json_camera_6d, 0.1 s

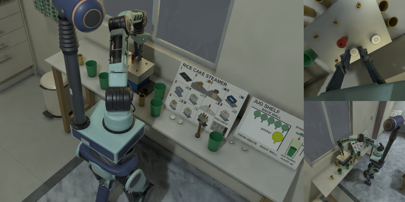R -89 -285 1941, -6 72 69, -59 -58 56, 28. Base. Camera 1308, 6 -72 -69
{"arm": {"position": [-0.089, -0.285, 1.941], "rotation": [-0.801, 0.373, -0.467, -0.595, -0.579, 0.558], "gripper": 0.028}, "base": [0.000, 0.000, 0.000]}

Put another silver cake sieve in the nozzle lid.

{"arm": {"position": [-0.089, -0.283, 1.942], "rotation": [-0.801, 0.374, -0.467, -0.595, -0.579, 0.558], "gripper": 0.000}, "base": [0.000, 0.000, 0.000]}
